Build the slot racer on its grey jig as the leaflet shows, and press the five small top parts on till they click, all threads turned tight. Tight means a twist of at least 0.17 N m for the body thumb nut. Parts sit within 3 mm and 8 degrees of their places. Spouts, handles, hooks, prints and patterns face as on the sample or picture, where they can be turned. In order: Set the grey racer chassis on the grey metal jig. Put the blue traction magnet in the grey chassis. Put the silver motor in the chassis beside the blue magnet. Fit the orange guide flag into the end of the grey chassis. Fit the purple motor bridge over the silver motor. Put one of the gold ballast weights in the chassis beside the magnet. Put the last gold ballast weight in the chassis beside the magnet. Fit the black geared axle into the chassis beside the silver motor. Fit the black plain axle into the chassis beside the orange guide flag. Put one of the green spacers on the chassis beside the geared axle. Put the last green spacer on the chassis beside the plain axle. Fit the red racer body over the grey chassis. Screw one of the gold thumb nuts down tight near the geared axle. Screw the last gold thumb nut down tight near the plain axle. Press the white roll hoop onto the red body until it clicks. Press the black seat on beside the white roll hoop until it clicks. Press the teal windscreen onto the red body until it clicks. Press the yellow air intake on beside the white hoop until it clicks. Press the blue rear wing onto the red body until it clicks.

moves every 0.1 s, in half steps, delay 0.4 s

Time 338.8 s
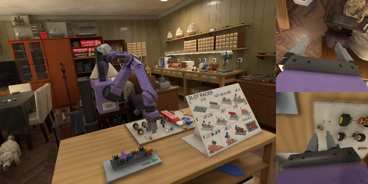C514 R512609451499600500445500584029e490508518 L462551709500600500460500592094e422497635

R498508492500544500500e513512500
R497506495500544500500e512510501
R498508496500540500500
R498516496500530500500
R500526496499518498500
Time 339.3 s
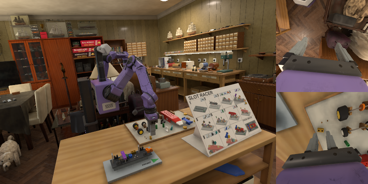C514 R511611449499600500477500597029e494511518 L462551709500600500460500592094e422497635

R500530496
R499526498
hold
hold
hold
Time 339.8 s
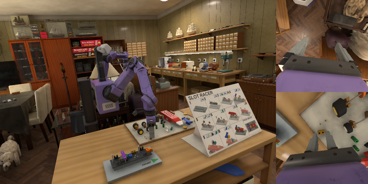C514 R511614448500600500502500600029e496513517 L462551709500600500460500592094e422497635

R500500500500500500489
hold
hold
hold
R500500500500500500495
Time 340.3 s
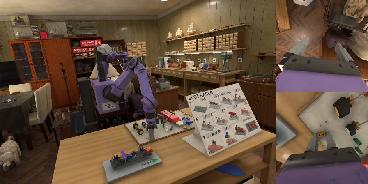C514 R511617448500600500502500600028e497514516 L462551709500600500460500592094e422497635

R500490500
R500478500
R500460500e493490517
R498446496e489488519
R494440483500502500500e488488508
R487444469501508502500
R483460461501520502500
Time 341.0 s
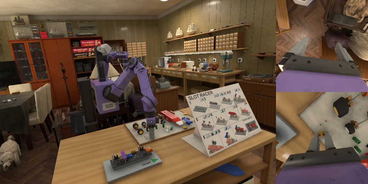C514 R511615448500600500502500600022e497514516 L462551709500600500460500592094e422497635

R483476460500532500500
R481484451500542500500
R477484444500544500500
R473482435500544500500
R471480432500544500500e501516453
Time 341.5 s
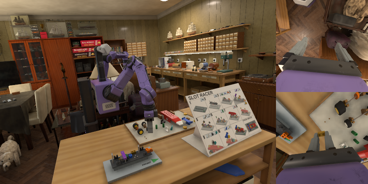C514 R509603443499600500510500600022e494511517 L462551709500600500460500592094e422497635

R472480429500544500500e501518451
R473480431498546501500e498520450
R473480431498544501500e494518447
R471480432497544499500e490518447
R471480432499544498500e489518445
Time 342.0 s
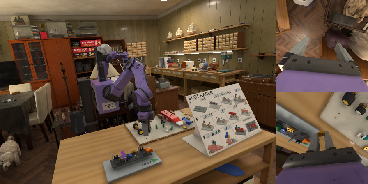C514 R503599429500600501543499590022e494514508 L462551709500600500460500592094e422497635

R471480432500544500500
R471480432500544500500
R475482434500544500500
R478486446498544501500
R482490458498542501500
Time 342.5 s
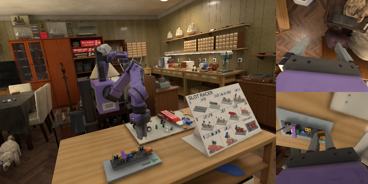C514 R497595414500600501571500570022e493518496 L462551709500600500460500592094e422497635

R484500463498532501500
R485512465499520498500
R489528472
R493540481
R497548493
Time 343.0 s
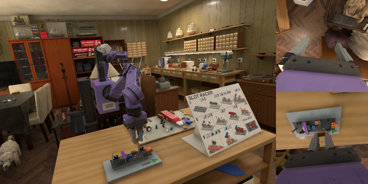C514 R492591401499600501591500543022e489523484 L462551709500600500460500592094e422497635

R499550498
R501546502e512520497
R500536500
R498522501
hold
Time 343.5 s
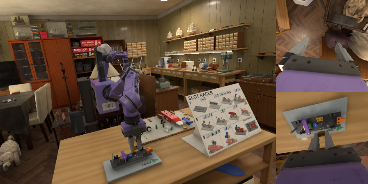C514 R490599396500600500593500537022e487527478 L462551709500600500460500592094e422497635

hold
hold
hold
R500500500
R500504500
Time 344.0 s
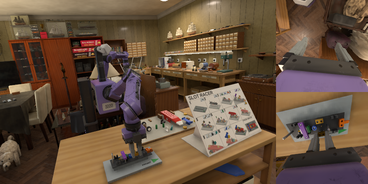C514 R490605396500600500593500537022e488530478 L462551709500600500460500592094e421497635

R500510500
R501514502
R501514502
R500512500
R500512500
R500514500
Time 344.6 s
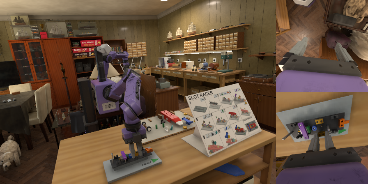C514 R490606396500600500593500537022e488530477 L462551709500600500460500592094e421497635

R500514500
hold
R500504500
hold
hold
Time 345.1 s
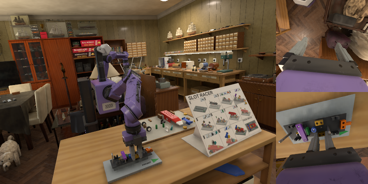C514 R490609396500600500593500537022e489531477 L462551709500600500460500592094e421497635

R500504500500500500510
R500504500500500500507
hold
R500498500
R500490500
R500478500
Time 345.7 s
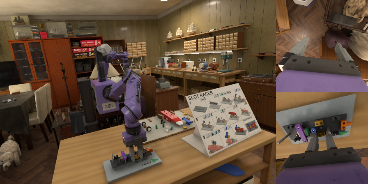C514 R490610396500600500593500537032e489532477 L462551709500600500460500592094e421498635

R500464500
R500450500
R501438502
R499430503
R501440524500500500519
